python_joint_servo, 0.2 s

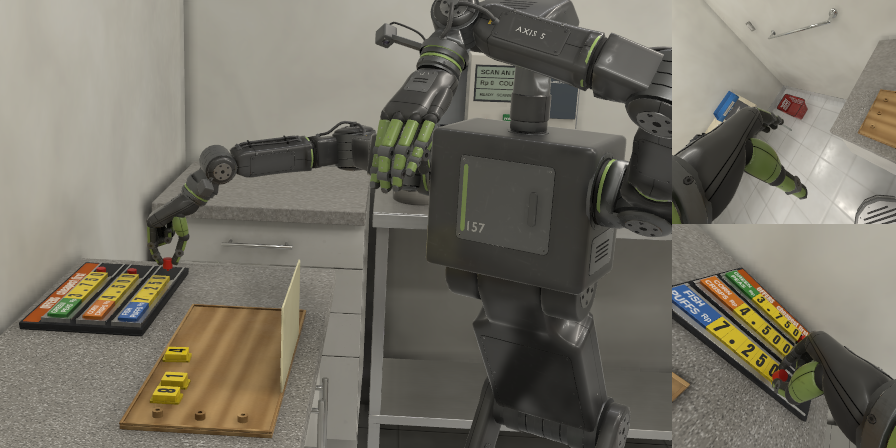R joints 99 135 -102 100 70 -51 23, 140 -713 71, 1 1 -100, 61 -79 0, 6, tips 15 31 124, 16 59 125, 7 45 63, -10 43 56, -22 42 51. L joints 128 16 -83 95 91 -97 79, 426 -9 403, 0 0 -100, -100 0 0, 96, tips 15 12 123, 21 -106 124, 4 -106 125, -13 -107 122, -28 -104 102. Torso joints 442. Base. Camera 1494 594 671, -80 -53 -27, -56 83 3
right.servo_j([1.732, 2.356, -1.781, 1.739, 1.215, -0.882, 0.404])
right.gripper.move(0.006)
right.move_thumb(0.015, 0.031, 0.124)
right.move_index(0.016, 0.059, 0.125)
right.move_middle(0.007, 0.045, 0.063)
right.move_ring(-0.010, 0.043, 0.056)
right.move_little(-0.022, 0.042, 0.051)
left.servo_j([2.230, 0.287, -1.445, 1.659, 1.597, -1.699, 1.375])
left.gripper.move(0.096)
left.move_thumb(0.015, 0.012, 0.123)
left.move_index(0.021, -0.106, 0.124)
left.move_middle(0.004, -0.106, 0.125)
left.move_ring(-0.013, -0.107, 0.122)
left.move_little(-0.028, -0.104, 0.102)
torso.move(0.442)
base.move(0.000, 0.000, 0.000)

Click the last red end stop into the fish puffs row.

right.servo_j([1.737, 2.339, -1.801, 1.669, 1.150, -0.884, 0.523])
right.gripper.move(0.000)
right.move_thumb(0.016, 0.041, 0.121)
right.move_index(0.017, 0.049, 0.122)
right.move_middle(0.007, 0.045, 0.064)
right.move_ring(-0.011, 0.043, 0.056)
